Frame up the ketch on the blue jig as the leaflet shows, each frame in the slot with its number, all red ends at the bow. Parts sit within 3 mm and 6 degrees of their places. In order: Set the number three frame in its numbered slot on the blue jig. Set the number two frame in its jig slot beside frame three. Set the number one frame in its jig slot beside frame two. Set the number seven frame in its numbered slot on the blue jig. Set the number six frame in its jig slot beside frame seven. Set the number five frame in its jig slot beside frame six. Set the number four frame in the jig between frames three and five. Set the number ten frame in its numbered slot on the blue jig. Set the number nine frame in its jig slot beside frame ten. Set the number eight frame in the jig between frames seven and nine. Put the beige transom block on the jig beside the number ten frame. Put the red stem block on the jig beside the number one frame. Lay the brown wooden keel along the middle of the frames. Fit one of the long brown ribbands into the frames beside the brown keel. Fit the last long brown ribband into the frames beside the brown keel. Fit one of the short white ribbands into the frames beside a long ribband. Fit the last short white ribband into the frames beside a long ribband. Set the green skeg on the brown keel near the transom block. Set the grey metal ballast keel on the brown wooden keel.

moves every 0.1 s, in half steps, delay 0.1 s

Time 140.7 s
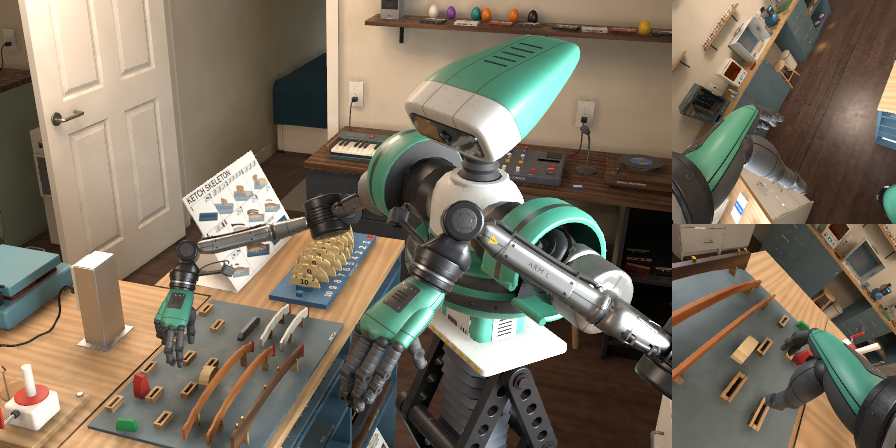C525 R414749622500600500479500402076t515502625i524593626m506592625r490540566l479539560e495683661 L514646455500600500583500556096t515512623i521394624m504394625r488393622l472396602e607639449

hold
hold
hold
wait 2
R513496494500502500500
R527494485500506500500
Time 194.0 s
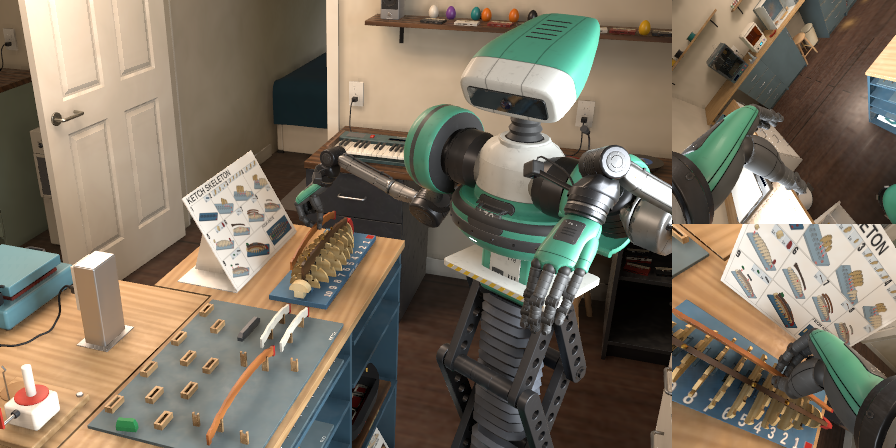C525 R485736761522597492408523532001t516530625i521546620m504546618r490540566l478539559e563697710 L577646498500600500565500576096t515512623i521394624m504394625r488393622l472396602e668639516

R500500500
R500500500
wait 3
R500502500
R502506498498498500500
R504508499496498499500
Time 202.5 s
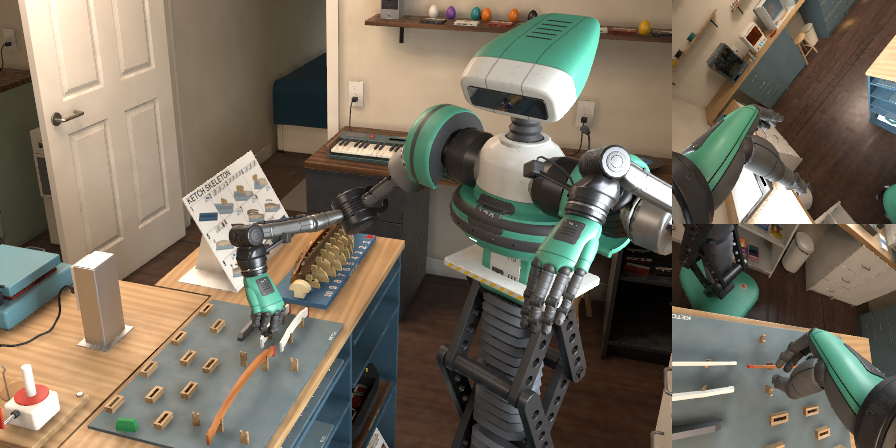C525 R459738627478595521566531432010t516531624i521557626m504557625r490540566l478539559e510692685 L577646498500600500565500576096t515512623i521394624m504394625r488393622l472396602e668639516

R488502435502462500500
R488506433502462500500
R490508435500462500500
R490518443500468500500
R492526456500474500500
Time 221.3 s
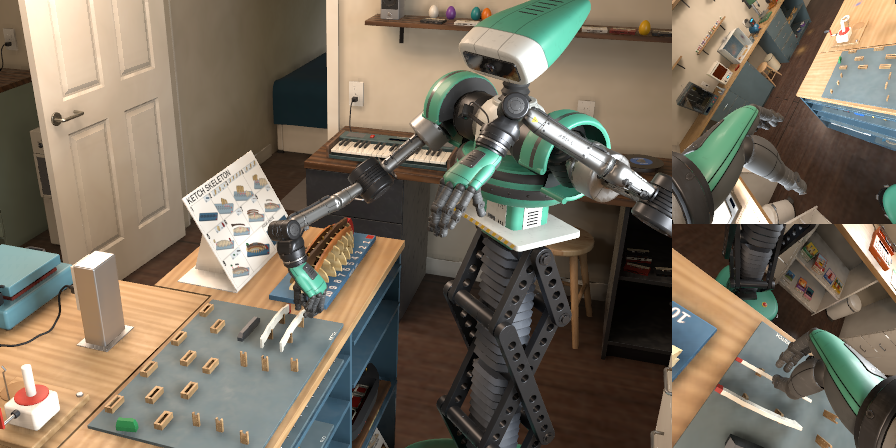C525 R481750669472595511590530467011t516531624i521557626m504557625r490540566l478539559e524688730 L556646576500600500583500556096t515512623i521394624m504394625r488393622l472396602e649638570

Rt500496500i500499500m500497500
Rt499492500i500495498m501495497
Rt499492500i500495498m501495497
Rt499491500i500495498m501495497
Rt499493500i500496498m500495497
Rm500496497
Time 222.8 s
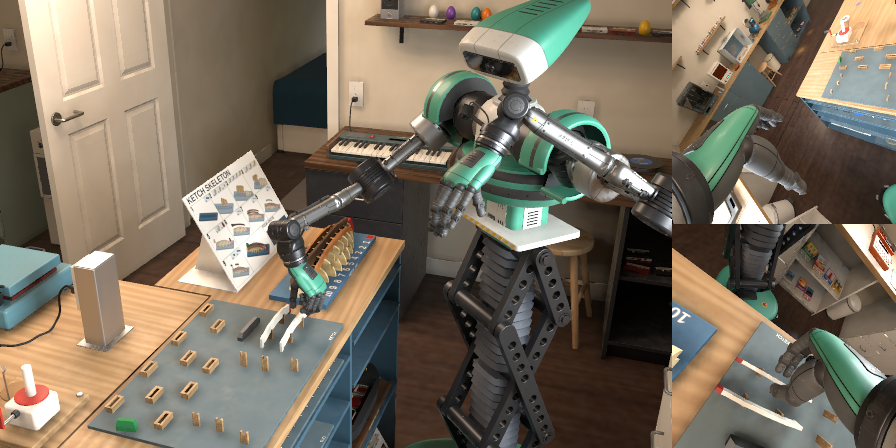C525 R481750669472595511590530467013t514518624i521546620m505546618r490540566l478539559e524688730 L556646576500600500583500556096t515512623i521394624m504394625r488393622l472396602e649638570

R500532500502500502500
R500528500
R498520502
R496514501
R496506501
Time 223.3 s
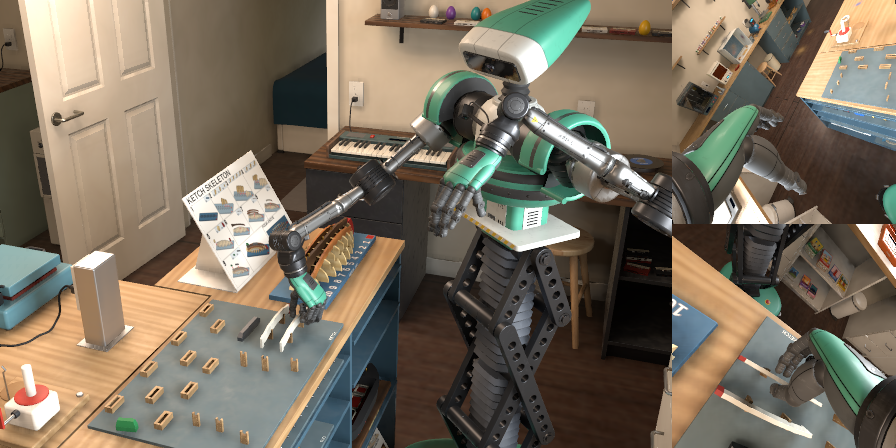C525 R480757670471595512589532468013t514518624i521545620m505546618r490540566l478539559e525688727 L556646576500600500583500556096t515512623i521394624m504394625r488393622l472396602e649638570

R496502501
hold
hold
hold
Rt501505501
hold
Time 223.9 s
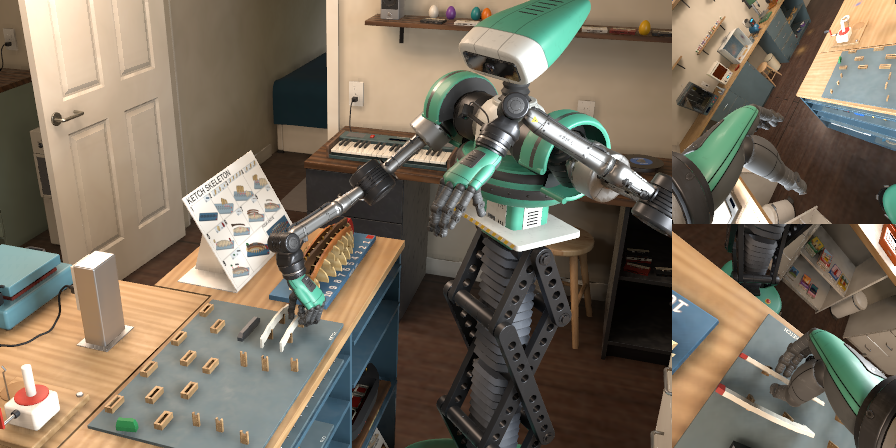C525 R480758670470595512589532468012t514519625i521545620m505546618r490540566l478539559e525688727 L556646576500600500583500556096t515512623i521394624m504394625r488393622l472396602e649638570

Rt501505500
Rt501507500
Rt501507500
Rt501507500
Rt501507499
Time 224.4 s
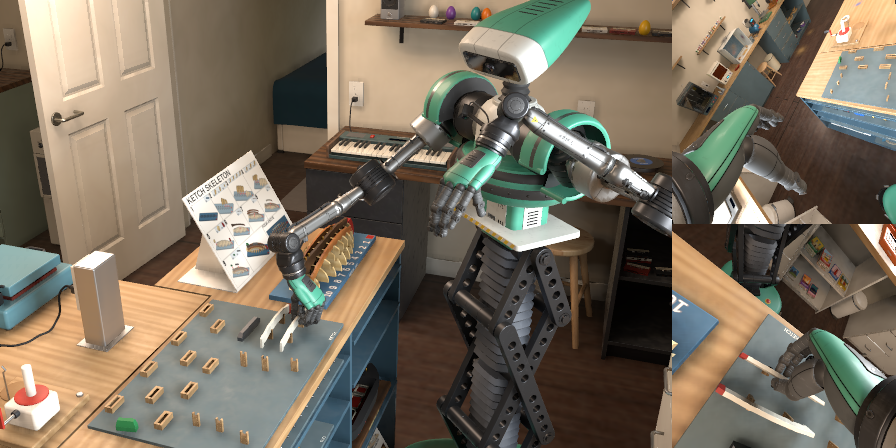C525 R479758670470595512589532468003t516527625i521546620m505546618r490540566l478539559e525688727 L556646576500600500583500556096t515512623i521394624m504394625r488393622l472396602e649638570

Rt501508499i500499500
Rt501509499
Ri499498499
Ri499497498
Rt500508498
R502498500t500506498i500496498
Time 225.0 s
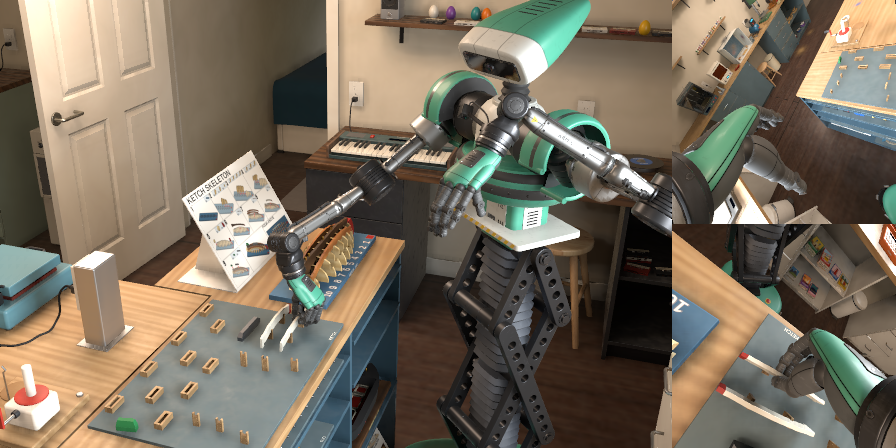C525 R479758670470595512589532468002t516529626i520546620m505546618r490540566l478539559e525688727 L556646576500600500583500556096t515512623i521394624m504394625r488393622l472396602e649638570

R502486500t500504498
R502472502
R504458511
R509452528
R520454557498500498500t500503500i500501500
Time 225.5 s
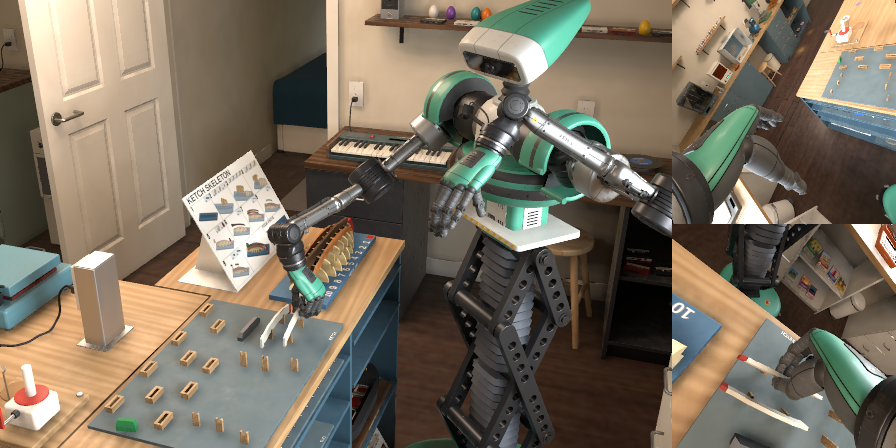C525 R481750672470595512589532468002t515528625i520545619m505547618r490540566l478539559e525688733 L556646576500600500583500556096t515512623i521394624m504394625r488393622l472396602e649638570

R527460584t501505500
R532470600499500496500m500499500
R535476604t501505500
R537478605499500496500i500498499m500498499
R537478605499500494500
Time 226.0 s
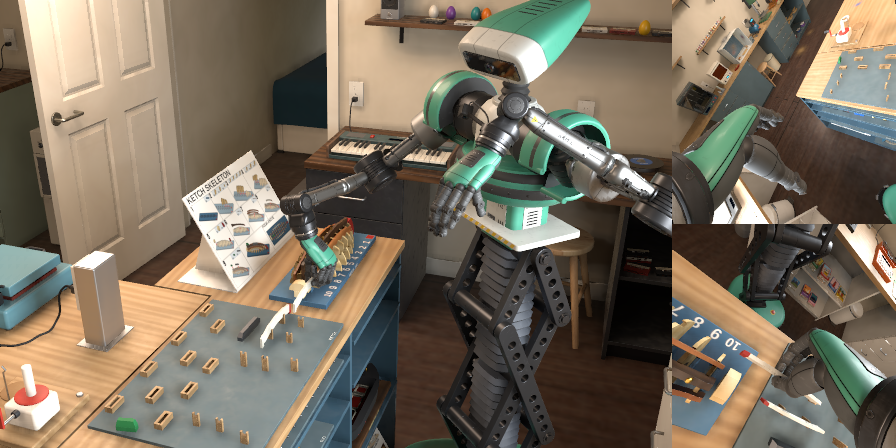C525 R489742698472596510590529468002t516530626i520547620m504547619r490540566l478539559e531691761 L556646576500600500583500556096t515512623i521394624m504394625r488393622l472396602e649638570

R535478604
R535480604501500496500
R535480604499500494500
R535480606
R535480606499502496500
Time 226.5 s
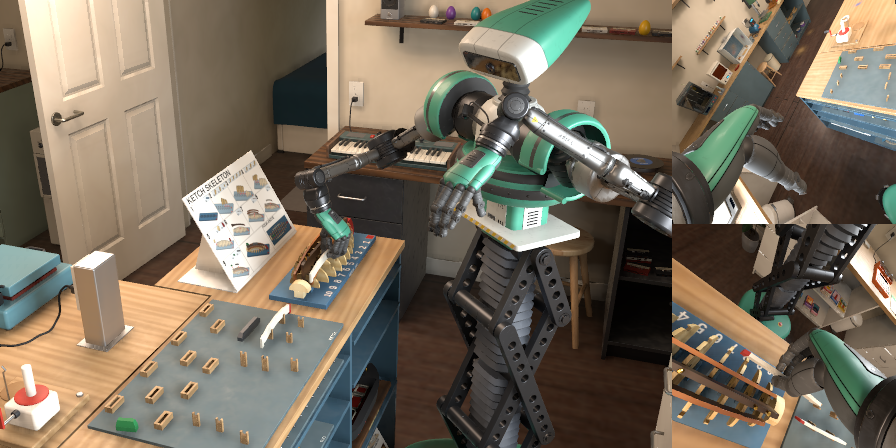C525 R499736726476597509591525468002t516530626i520547620m504546618r490540566l478539559e541681788 L556646576500600500583500556096t515512623i521394624m504394625r488393622l472396602e649638570

R534480600499502496500
R526486576501500496500
R517494550
R513498539500500498500
R513498537e504432523
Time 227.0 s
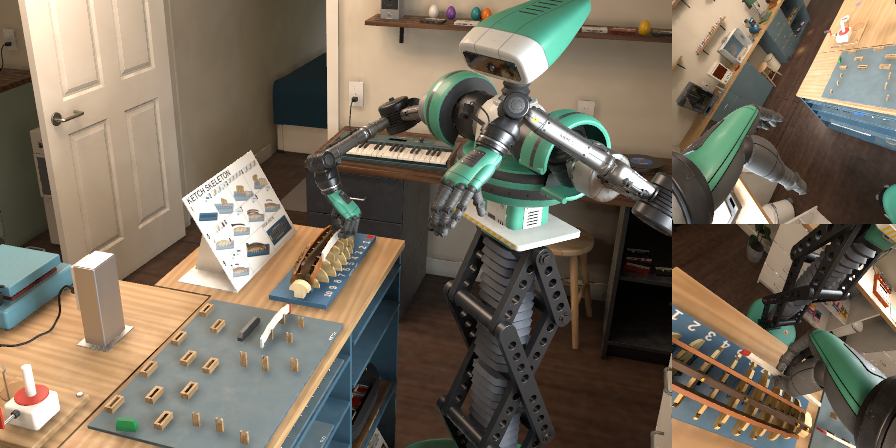C525 R506733744478597508592523467002t516530626i520547620m504546618r490540566l478539559e548661803 L556646576500600500583500556096t515512623i521394624m504394625r488393622l472396602e649638570

R513498537500500498500e505442517
R513510537e518478514
R515530539498500498500
R511540530
R504534513
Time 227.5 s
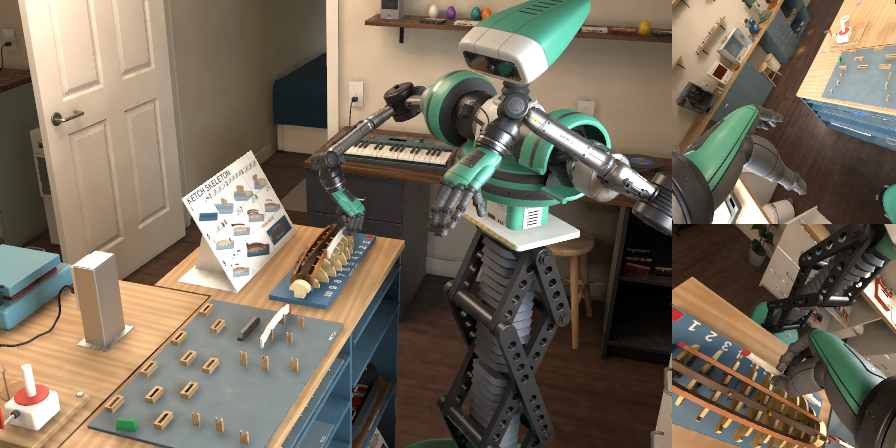C525 R510738754480598507592521467002t516530626i520547620m504546618r490540566l478539559e553657806 L556646576500600500583500556096t515512623i521394624m504394625r488393622l472396602e649638570

R500520502
R500510500
hold
hold
hold
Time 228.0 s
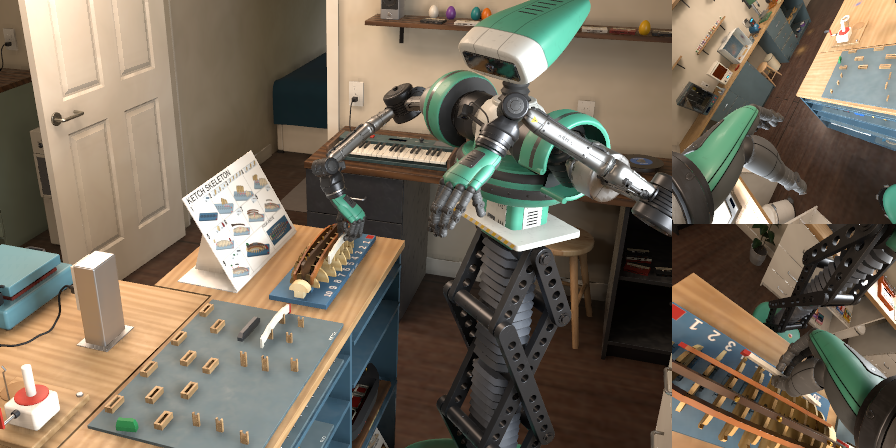C525 R510741754480598507592521467002t516530626i520547620m504546618r490540566l478539559e552657806 L556646576500600500583500556096t515512623i521394624m504394625r488393622l472396602e649638570

R500500500
hold
hold
hold
R500502500500498502500
R500506502497496504500
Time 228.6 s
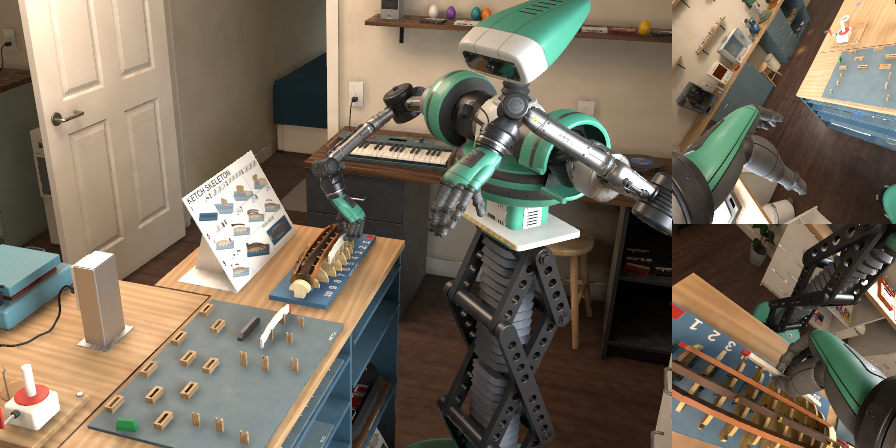C525 R510741754480598507592522467002t516530626i520547620m504546618r490540566l478539559e552657806 L556646576500600500583500556096t515512623i521394624m504394625r488393622l472396602e649638570

R497510504497494506500
R497510504497492506500
R498508502497494504500
R498510500498498502500
R500512498
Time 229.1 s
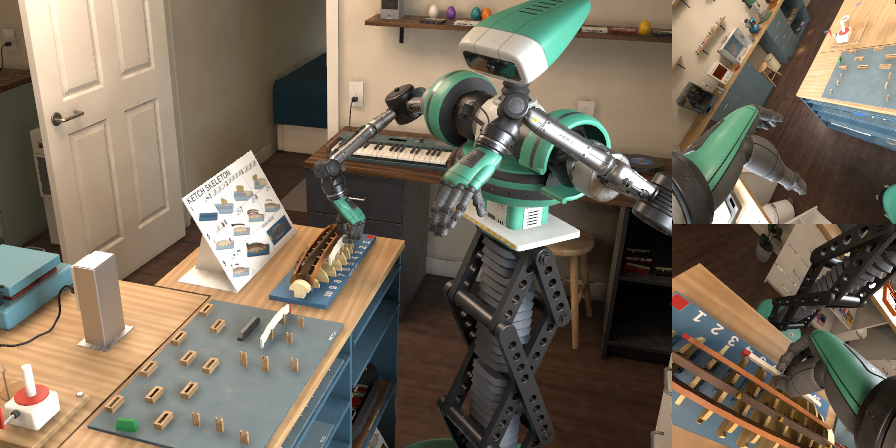C525 R509743755476597504593524471002t516530626i520547620m504546618r490540566l478539559e553658806 L556646576500600500583500556096t515512623i521394624m504394625r488393622l472396602e649638570

R500512498e494496499
R500510500e494496499
R500510502e498500500
R500510502e498506498
R500510500e498506498
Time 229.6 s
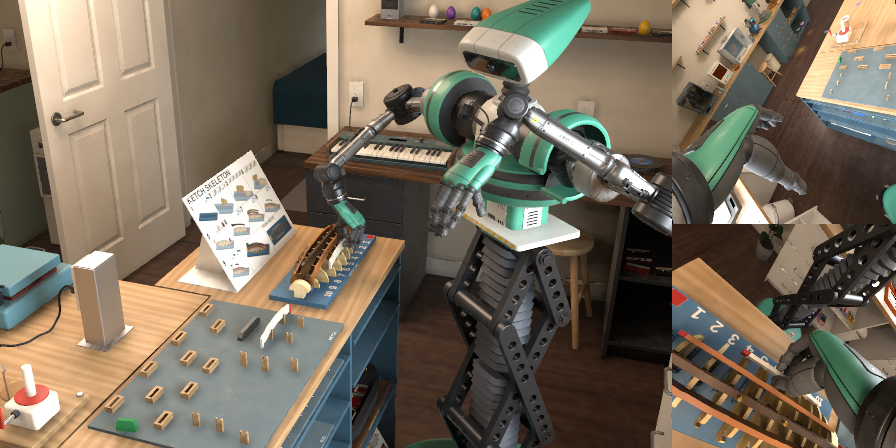C525 R509747755476597503593524471002t516530626i520547620m504546618r490540566l478539559e552658806 L556646576500600500583500556096t515512623i521394624m504394625r488393622l472396602e649638570

R500510500e498506498
R500512500e500508498
R500510500e500508498
R500506500e500506498
Re500500500
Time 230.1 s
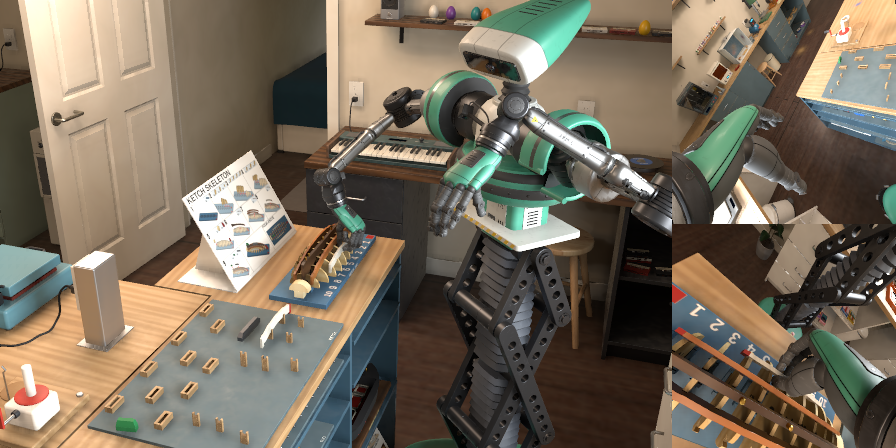C525 R509750754476597503593524471002t516530626i520547620m504546618r490540566l478539559e552660805 L556646576500600500583500556096t515512623i521394624m504394625r488393622l472396602e649639570

hold
hold
Rt500499499i500505502m499505503
hold
Rt499498499i499505502
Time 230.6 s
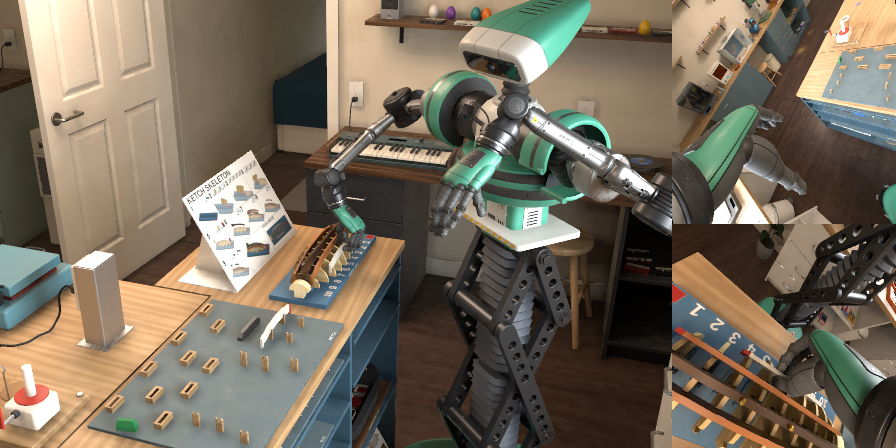C525 R509750754476597503593524471004t516529625i520549621m504548620r490540566l478539559e552660805 L556646576500600500583500556096t515512623i521394624m504394625r488393622l472396602e649638570

Rt500501499i500504502m500505503
Rt500502499i501502501
Rt501503500i501501501m500504502
Ri500501501m500502502
Rt500503500
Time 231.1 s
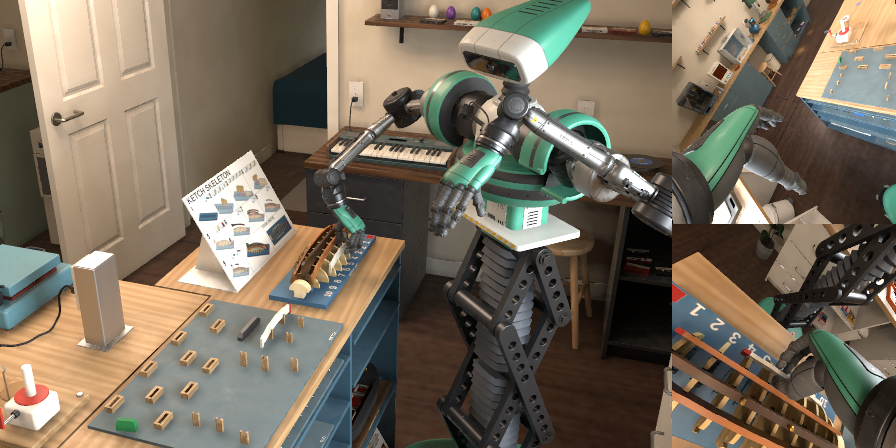C525 R509750755476597503593524471009t516530624i520554623m504555623r490540566l478539559e552660805 L556646576500600500583500556096t515512623i521394624m504394625r488393622l472396602e649638570

Ri500501501m500501501
Rt500502500i500502501m500501501
hold
Rt499501500
hold
R498500500t499500500
R496500501
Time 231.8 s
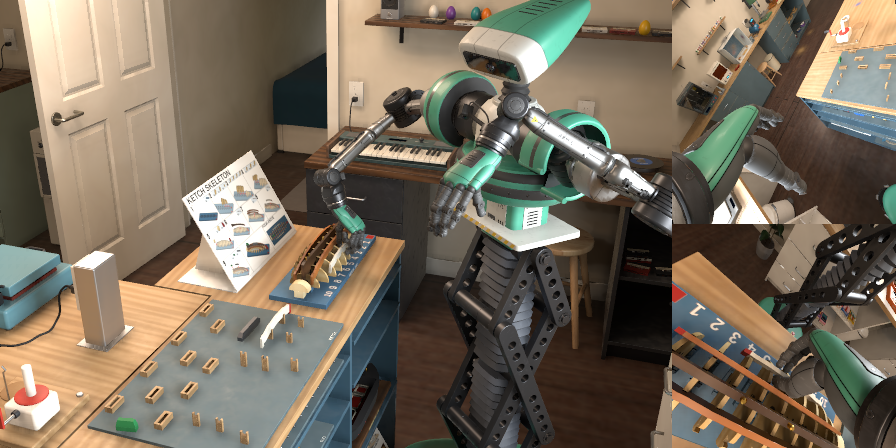C525 R509750755476597503593524471011t516531625i520557625m503557626r490540566l478539559e552660805 L556646576500600500583500556096t515512623i521394624m504394625r488393622l472396602e649638570

R496498501t499499499
R498496502t500500499
R498492500
R500490500
R500486500
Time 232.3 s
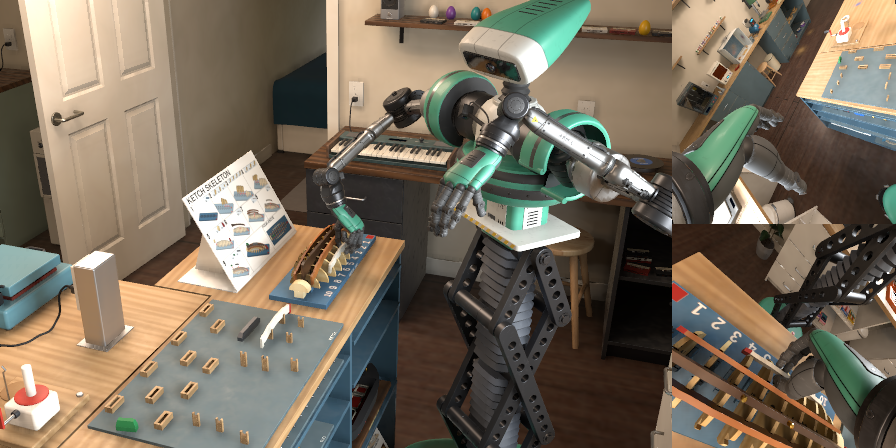C525 R508749755476597503593524471010t515532624i520557625m503557626r490540566l478539559e551659805 L556646576500600500583500556096t515512623i521394624m504394625r488393622l472396602e649638570

R500482500t501500501
R502472500
R500464500
R500464498i501500501
R502470500
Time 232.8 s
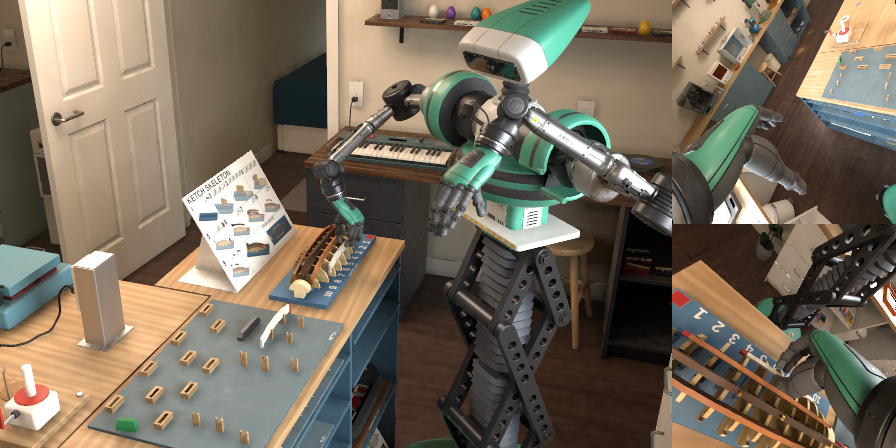C525 R508742755476597503593524471010t516531625i520557625m503557626r490540566l478539559e552655806 L556646576500600500583500556096t515512623i521394624m504394625r488393622l472396602e649638570

R502484502i501500500
hold
hold
hold
R500482498
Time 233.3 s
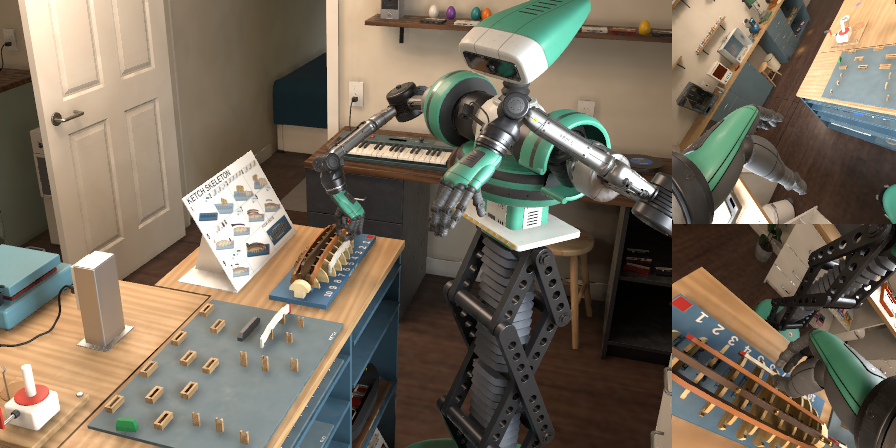C525 R508739755476597503593524471010t516531625i521557625m503557626r490540566l478539559e554656807 L556646576500600500583500556096t515512623i521394624m504394625r488393622l472396602e649638570

R499462496500500502500
R496446487503500507500
R493436472506500513500e504498503
R487444451508500524500e486482499
R483460438509502530500e467466494
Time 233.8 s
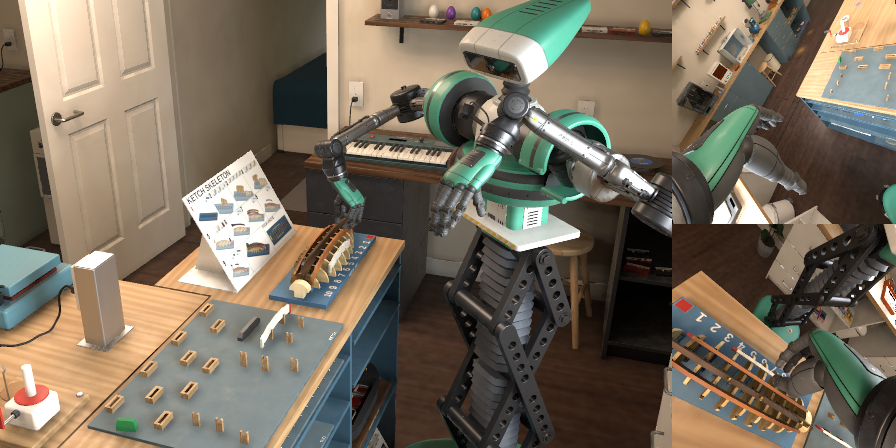C525 R506725749466594507590535472010t516531625i521557625m503557626r490540566l478539559e555656807 L556646576500600500583500556096t515512623i521394624m504394625r488393622l472396602e649638570

R482470435508502532500
R484478444507500528500
R487482459504500521500
R493490474502500513500
R496496489501500506500
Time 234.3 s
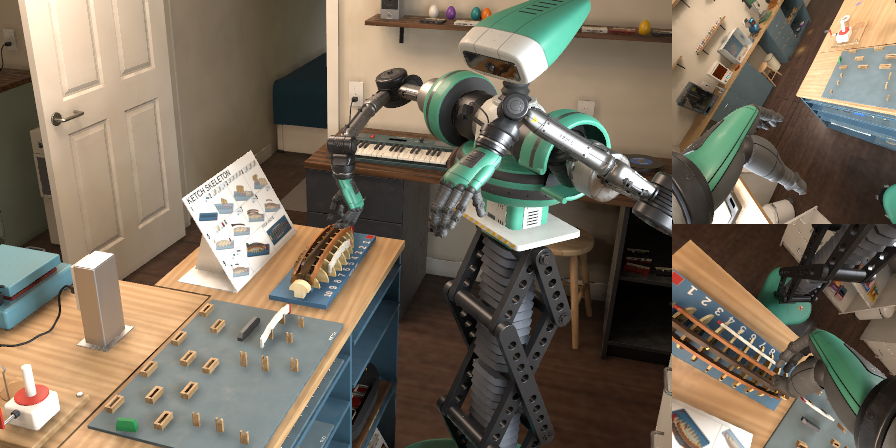C525 R502719736446583513579555474010t516531625i521557625m503557626r490540566l478539559e543643804 L556646576500600500583500556096t515512623i521394624m504394625r488393622l472396602e649638570

hold
hold
hold
hold
R500500502500504500500
R497500506500510500500
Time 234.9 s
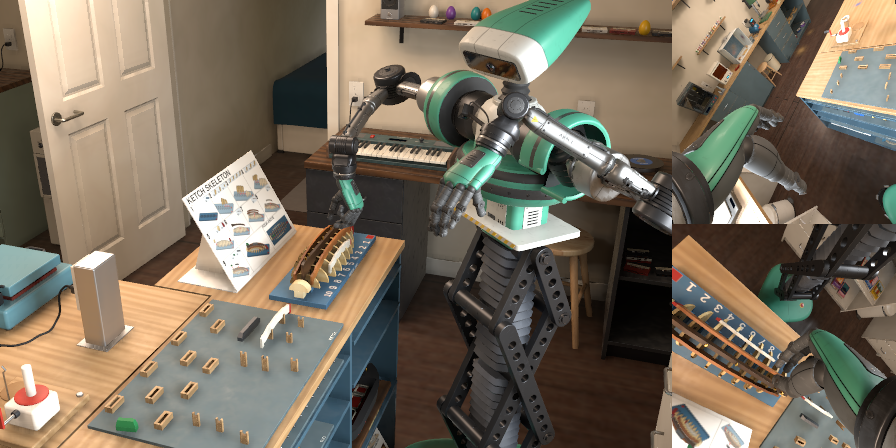C525 R501719736445583513579556474010t516531625i521557625m503557626r490540566l478539559e543643803 L556646576500600500583500556096t515512623i521394624m504394625r488393622l472396602e649638570

R493500513500520500500
R488502522502530498500
R485504528502540498500
R486504532502550498500e515528505
R486508532502558498500e519544506
